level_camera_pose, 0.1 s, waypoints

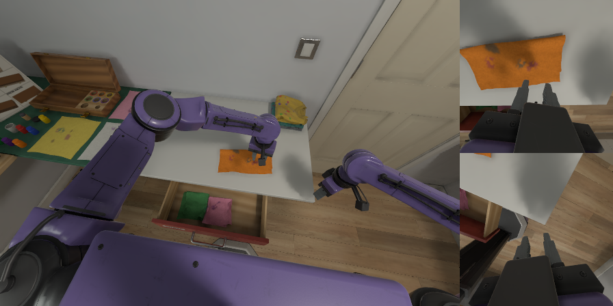R 341 613 216, -7 100 -2, 91 7 42, 30. L 126 629 378, 3 100 4, 94 -1 -34, 31. Base. Head 9 57. Camera 1520, 0 84 54, 100 0 0
R585653304493600498591507542030 L532657345503600504594499466031 B500500500 E500500

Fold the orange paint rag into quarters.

R592653296491600498596510526030 L542659345499600510599502487031 B500500499
